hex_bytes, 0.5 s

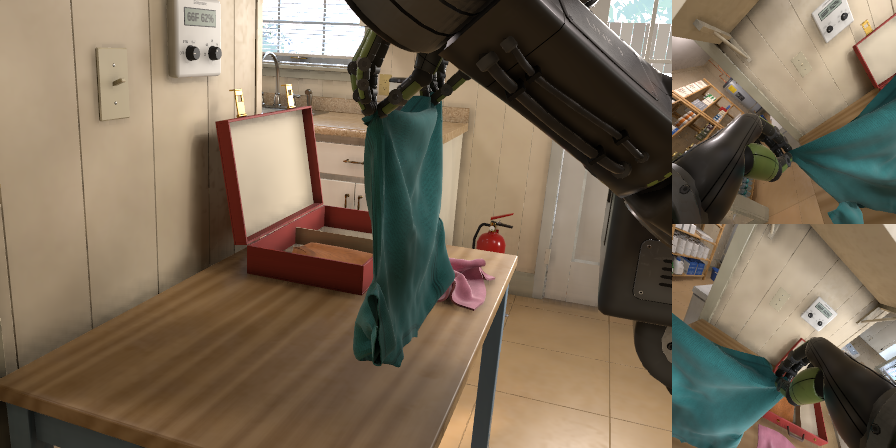R 144 67 934, -31 94 13, -87 -34 36, 0, tips 17 44 122, 21 57 125, 5 55 125, -12 51 121, -27 53 109. L 53 66 712, -31 94 13, 87 34 -35, 0, tips 16 -45 122, 20 -59 125, 4 -55 123, -13 -52 121, -28 -55 109. Base. Camera 461, 1 27 96, 100 -4 0

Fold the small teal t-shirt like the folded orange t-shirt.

8186DA7528F78077F3FFF8008008008008008008008008008008008008008008007F89267546EF802801FFF800800800800800800800800800800800800800800800800800800
